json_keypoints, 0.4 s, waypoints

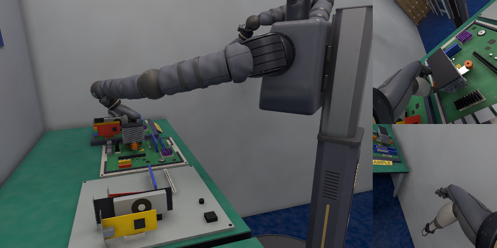R 460 -352 293, 0 0 -100, 100 0 0, 96, tips 15 -12 123, 21 106 124, 4 106 125, -13 107 122, -28 104 102. L 603 247 42, 0 0 -100, 62 79 0, 0, tips 2 -37 124, 29 -54 126, 7 -45 69, -10 -41 62, -22 -41 56. Base. Camera -202 921 388, 59 -76 -29, -80 -60 -3
{"right": {"points": [460.2, -352.5, 412.9, 402.2, -352.5, 292.9, 518.2, -352.5, 292.9], "thumb": [14.9, -12.0, 123.1], "index": [21.1, 105.7, 124.2], "middle": [3.9, 106.3, 125.3], "ring": [-12.6, 106.7, 121.6], "little": [-28.2, 104.4, 102.2]}, "left": {"points": [602.8, 247.9, 162.0, 609.6, 255.2, 42.0, 597.2, 239.5, 42.0], "thumb": [2.1, -37.4, 124.2], "index": [28.9, -54.5, 125.9], "middle": [6.7, -44.5, 69.3], "ring": [-9.6, -41.0, 62.3], "little": [-21.8, -40.5, 56.2]}, "base": [0.0, 0.0, 0.000]}

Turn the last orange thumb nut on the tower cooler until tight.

{"right": {"points": [460.4, -353.0, 412.7, 402.4, -352.9, 292.7, 518.4, -352.9, 292.7]}, "left": {"points": [602.8, 247.1, 161.6, 613.4, 259.2, 41.6, 593.9, 234.3, 41.5], "thumb": [17.0, -27.4, 124.5], "index": [15.0, -64.0, 126.0], "middle": [6.7, -44.5, 68.9], "ring": [-9.6, -41.0, 61.5], "little": [-21.6, -40.5, 56.4]}}
